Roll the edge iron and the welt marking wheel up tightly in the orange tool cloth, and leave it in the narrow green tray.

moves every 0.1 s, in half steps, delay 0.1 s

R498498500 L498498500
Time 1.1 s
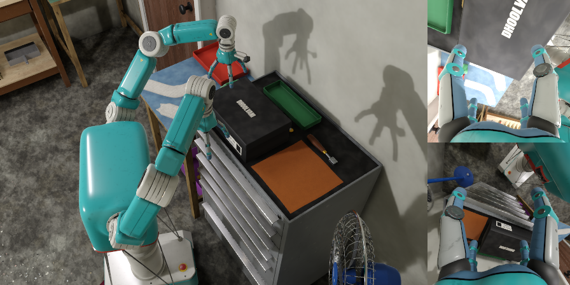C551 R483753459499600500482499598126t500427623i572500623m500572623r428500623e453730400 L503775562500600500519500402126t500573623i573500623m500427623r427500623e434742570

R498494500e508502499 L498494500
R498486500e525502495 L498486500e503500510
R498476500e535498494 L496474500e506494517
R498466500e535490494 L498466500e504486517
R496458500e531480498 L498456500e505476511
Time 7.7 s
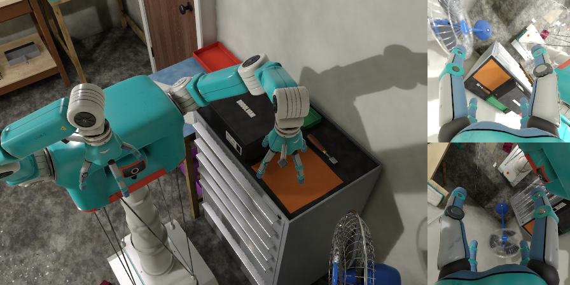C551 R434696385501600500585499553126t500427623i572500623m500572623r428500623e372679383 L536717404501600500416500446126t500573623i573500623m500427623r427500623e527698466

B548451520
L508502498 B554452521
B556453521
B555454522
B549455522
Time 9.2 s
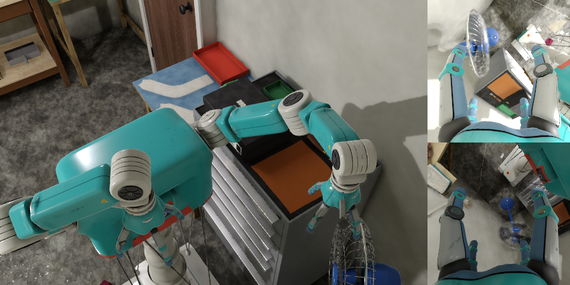C551 R459697348500600501583499556126t500427623i572500623m500572623r428500623e396679347 L561719371500600501417500444126t500573623i573500623m500427623r427500623e549699435

hold
hold
B500500500 E502501
E516505
E544512
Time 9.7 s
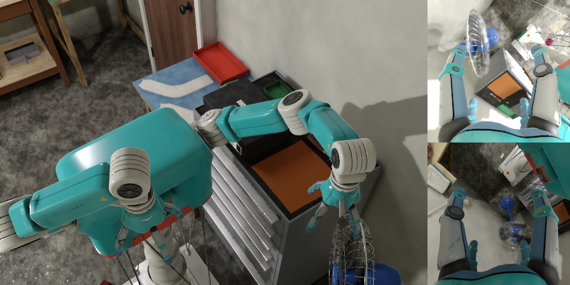C551 R460697349500600501583499556126t500427623i572500623m500572623r428500623e397679346 L562719372500600500418500443126t500573623i573500623m500427623r427500623e549699435

R493496507 L496496502 E578521
L494494501 E609530
E630536
R501498499 E640539
L500498503 E635538
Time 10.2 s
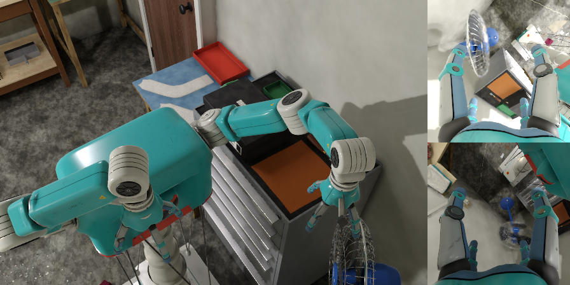C551 R459696350500600501583499556126t500427623i572500623m500572623r428500623e396679347 L561718371500600500417500444126t500573623i573500623m500427623r427500623e548698434

L498498505 E618533
R499496504 L498496507 E588525
E552514
R500498502
hold
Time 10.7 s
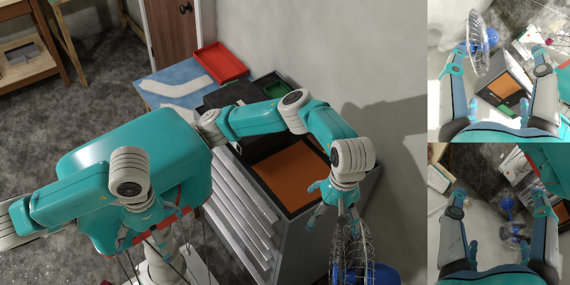C551 R459696350500600501583499556126t500427623i572500623m500572623r428500623e396679347 L561718372500600500417500444126t500573623i573500623m500427623r427500623e549699435

hold
hold
hold
hold
Rt500505500i495500500m500495500r505500500 L504512522500498500500t500495500i495500500m500505500r505500500e512496532
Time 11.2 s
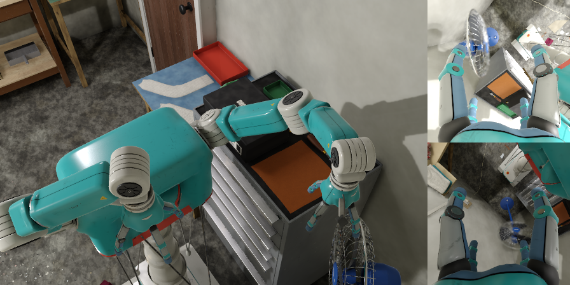C551 R459696350500600501583499556126t500427623i572500623m500572623r428500623e396679347 L561718372500600500417500444126t500573623i573500623m500427623r427500623e549699435

Rt500512500i488500500m500488500r512500500 L509528546500494500500t500488500i488500500m500512500r512500500e523492566
L513542572500490500500t500488500i488500500m500512500r512500500e531498592
Rt500510499i490500499m500490499r510500499 L515550584500488500500t500490500i489500500m500511500r511500500e533512602
Rt500507499i490500499m500490499r510500499 L517556590500488500500t500493500i489500500m500511500r511500500
Rt500506500i489500500m500489500r511500500 L517558588500488500500t500495500i489500500m500511500r511500500
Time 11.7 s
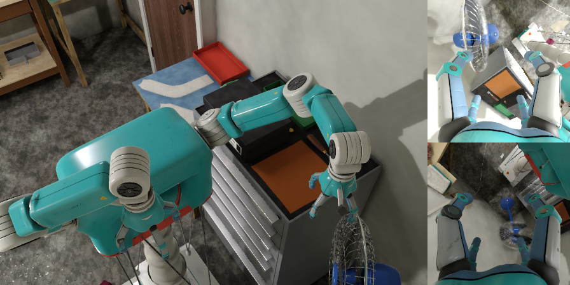C551 R459696350500600501583499556105t500441623i559500623m500559623r441500623e396679347 L565729387501600500422501438105t500559623i559500623m500441623r441500623e556700458

Rt500505500i488500500m500488500r512500500 L519558588500488500500t500495500i489500500m500511500r511500500
Rt500505500i487500500m500487500r513500500 L519556590500488500500t500495500i489500500m500511500r511500500
Rt500507500i488500500m500488500r512500500 L517556592500488502500t500493500i489500500m500511500r511500500
Rt500508500i488500500m500488500r512500500 L517556590500488502500t500492500i488500500m500512500r512500500
Rt500509500i488500500m500488500r512500500 L517558590500488500500t500491500i488500500m500512500r512500500
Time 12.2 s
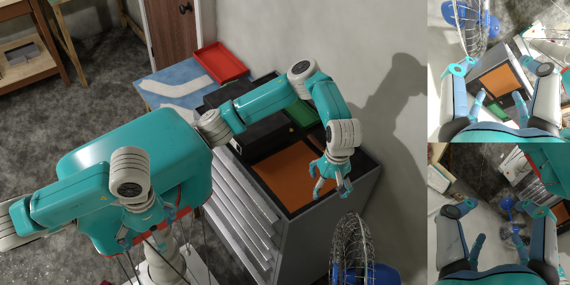C551 R459696350500600501583499556076t500451623i541500623m500541623r460500623e396679347 L570746413500600500430500429077t500549624i541500624m500459624r459500624e560711483

Rt500509500i488500500m500488500r512500500 L517558590500488500500t500491500i495500500m500505500r505500500
Rt500511500i488500500m500488500r512500500 L517556588500488500500t500491500i495500500m500505500r505500500
Rt500512500i488500500m500488500r512500500 L517558588500488500500t500492499i498500499m500502499r502500499
Rt500512500i495500500m500495500r505500500 L519558590500488500500t500493498i485500496m500515496r515500496
Rt500512500i495500500m500495500r505500500 L519558590502488500500t500497500i498500500m500502500r502500500
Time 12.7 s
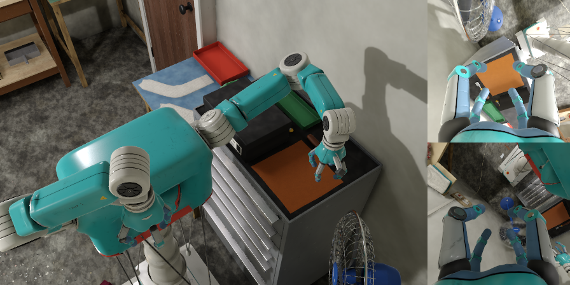C551 R459696349500600501583499556047t500465623i526500623m500526623r474500623e396679347 L575761434500600499438500422058t500537623i534500623m500466623r466500623e555723506

Rt500512500i496500500m500496500r504500500 L517556590502488500500t500494499i493500498m500507498r507500498
Rt500503499i492500498m500492498r508500498 L517556590500490500500t500486497i485500495m500515495r515500495
Rt500511495i479500491m500479491r521500491 L519556588500488500500t500498501i504500501m500496501r496500501e453542563
Rt500503499i496500498m500496498r504500498 L517558588500488500500t500502501
Rt500511497i489500495m500489495r511500495 L517558588500488500500
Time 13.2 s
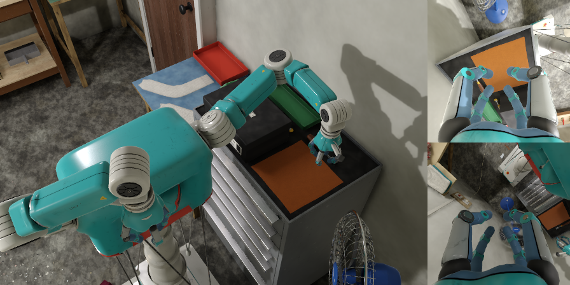C551 R459696350500600501583499556016t500481620i511500619m500511619r489500619e396679347 L581779460500600499448499415043t500530623i526500622m500474622r474500622e543734522

Rt500497503i510500505m500510505r490500505 L519558588502488500500
Rt500499501i502500502m500502502r498500502 L519556588500488498500
Rt500495503i510500504m500510504r490500504 L517556588500488498500
Rt500498501 L517558590500488500500e458500525
L519558588500488500500e468478514
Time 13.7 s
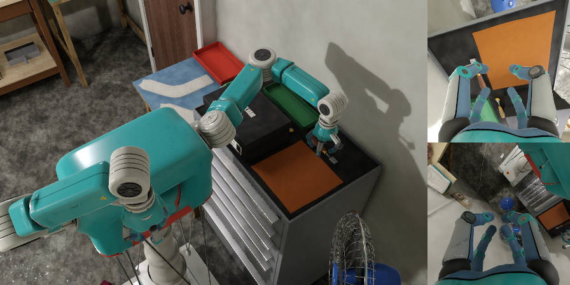C551 R459696350500600501583499556024t500480623i517500622m500517622r483500622e396679347 L585794482500600500456500410051t500532623i532500623m500468623r468500623e531738532

L519556588500488500500e480462504
L519556588502488500500e488456498
L519556588500488498500e500456490
L517556586500488498500e512462484
L513544570500490500500e518476484
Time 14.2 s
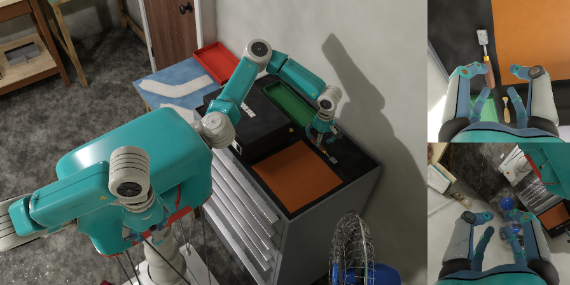C551 R459696350500600501583499556028t500479623i521500623m500521623r479500623e396679347 L591811507500600500468500405051t500532623i532500623m500468623r468500623e529727531

L511530550500494500500e518486486
L506514528
hold
L498498500
hold
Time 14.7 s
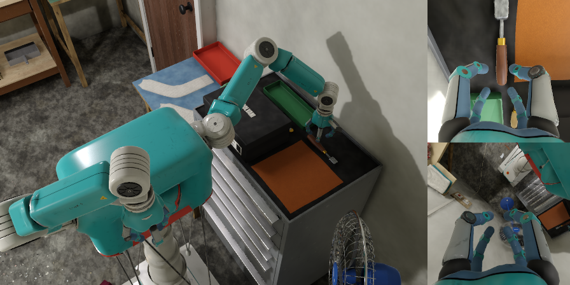C551 R459696350500600501583499556028t500479623i521500623m500521623r479500623e396679347 L592816514500600499470500404051t500532623i532500623m500468623r468500623e531725529

hold
L500498500
R498496502
L500496500
hold
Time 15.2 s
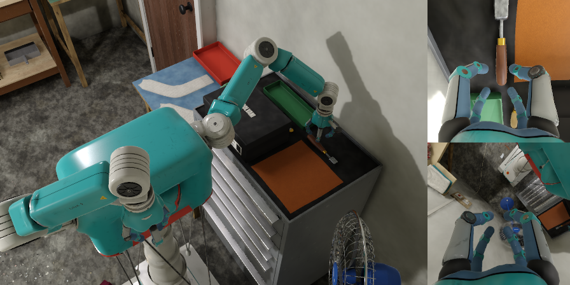C551 R459696350500600501583499556028t500479623i521500623m500521623r479500623e396679347 L592816514500600500470500404051t500532623i532500623m500468623r468500623e531725529

hold
hold
L498514492500496500500e514494490
L498530484500494500500e526492482
L498536486502496500500e528496482
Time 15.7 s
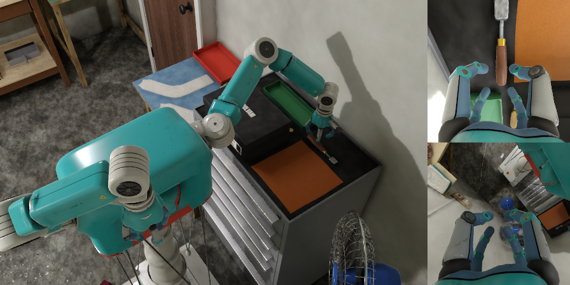C551 R459696350500600501583499556028t500479623i521500623m500521623r479500623e396679347 L592819513500600500473500404051t500532623i532500623m500468623r468500623e534724527

L500534492
L500532496500498500500
L500532500
L500530500e526500480
L500526500e526496478
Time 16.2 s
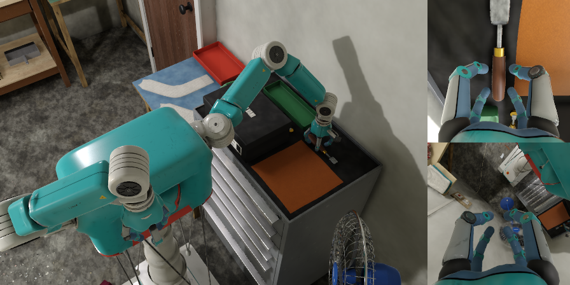C551 R459696350500600501583499556028t500479623i521500623m500521623r479500623e396679347 L592828511500600500474500403051t500532623i532500623m500468623r468500623e540725523

L498516502e516498486
Lt500496500i496500500m500504500r504500500e510500492
hold
hold
Lt500495500i496500500m500504500
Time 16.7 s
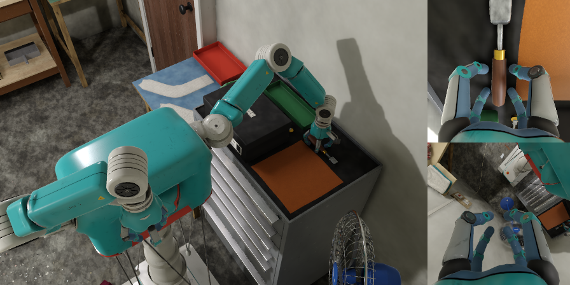C551 R458696349500600501583499556028t500479623i521500623m500521623r479500623e396679347 L592828511500600500474500403050t500531623i530500623m500468623r468500623e542724521

Li496500500m500504500
Lt500495500i496500500m500500501r499500500
Li496500500
Lt500495500i496500501
Lt500495500i496500501
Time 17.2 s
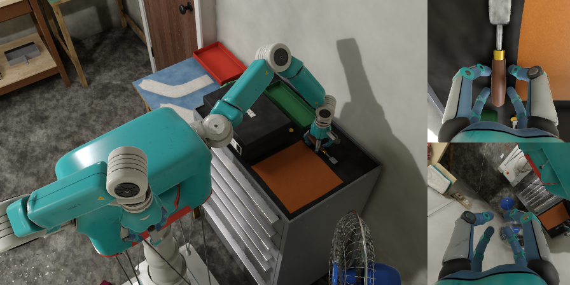C551 R458696349500600501583499556028t500479623i521500623m500521623r479500623e396679347 L592828511500600500474500403049t500530623i525500623m500468623r469500623e541724521

Lt500499500i495500500
Li495500500
Li494500500
Lm500499500r499500501
Li494500500
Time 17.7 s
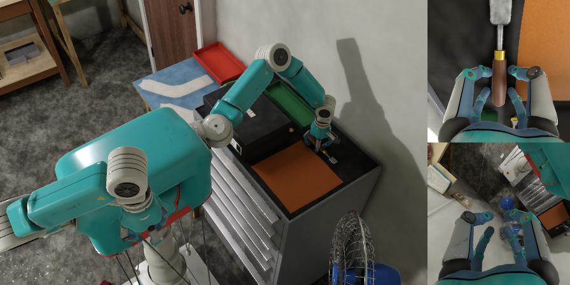C551 R458696349500600501583499556028t500479623i521500623m500521623r479500623e396679347 L592828511501600500474500403048t500530623i523500623m500469623r468500623e541724521

Lm500499500
Li494500500
Lt500499500i498500499m500501500
L496516504t500495499i493500498m500506499r506500499
Li493500497m500507498r507500499
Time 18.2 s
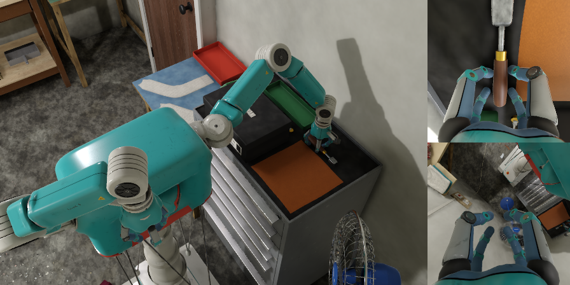C551 R458696349500600501583499556028t500479623i521500623m500521623r479500623e396679347 L593828511501600500474500403048t500529623i520500623m500468623r467500623e542724521

Lt500495499
hold
R504496504 Lm500502500
hold
hold
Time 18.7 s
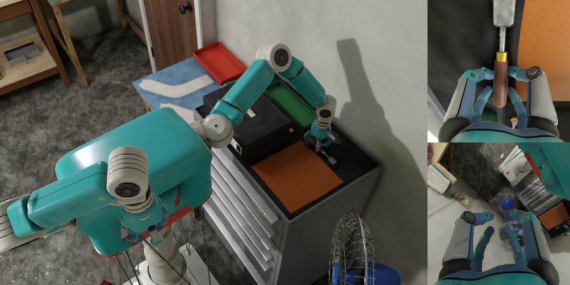C551 R458696349500600501583499556028t500479623i521500623m500521623r479500623e396679347 L592829511500600499474499403039t500528622i518500622m500475621r469500622e542725521

L498508504
L498504504
L498502506
hold
hold
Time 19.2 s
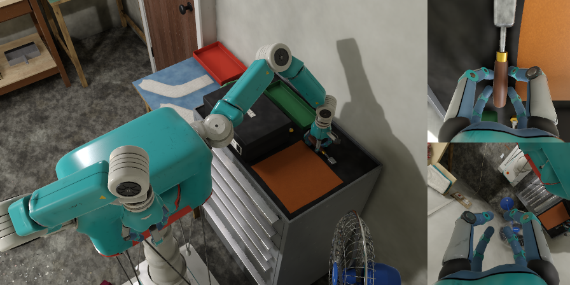C551 R459696350500600501583499556028t500479623i521500623m500521623r479500623e396679347 L592829511500600499474499403039t500527623i518500622m500475621r471500622e541724521

Li495500498
hold
hold
L498500504
L498496504
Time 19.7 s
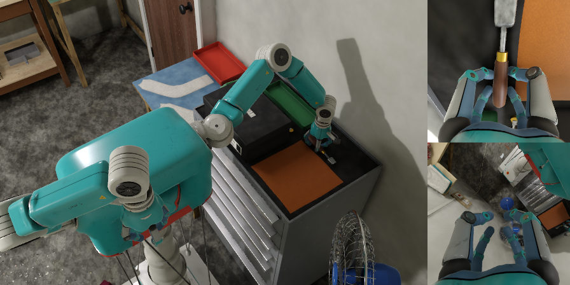C551 R459696350500600501583499556028t500479623i521500623m500521623r479500623e396679347 L592829511500600499474499403038t500527623i518500622m500475621r471500622e541724521

L500492504
L500488502
L500474500
L498458498
L492450494
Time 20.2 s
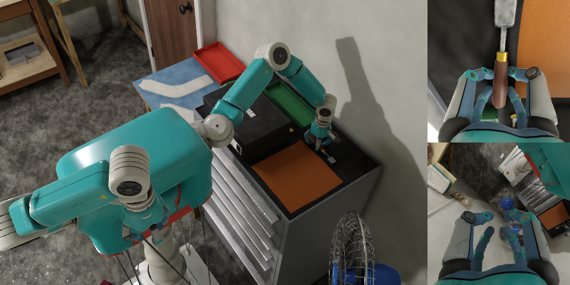C551 R459696350500600501583499556028t500479623i521500623m500521623r479500623e396679347 L592825511500600500474500403038t500527623i518500622m500475621r471500622e538723523

L480450484
L459468461
L437490441500498500500
L425502427
L421506423
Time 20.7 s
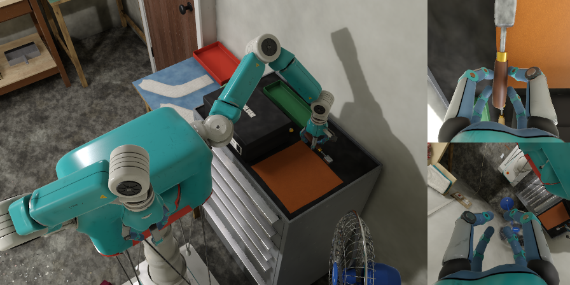C551 R459696350500600501583499556028t500479623i521500623m500521623r479500623e396679347 L580818500500600501475501403038t500527623i518500622m500475621r472500622e531717525

L421506425498498500500e494490496
L423506429e498496498
L437504441
L455504457500498500500
L476502478
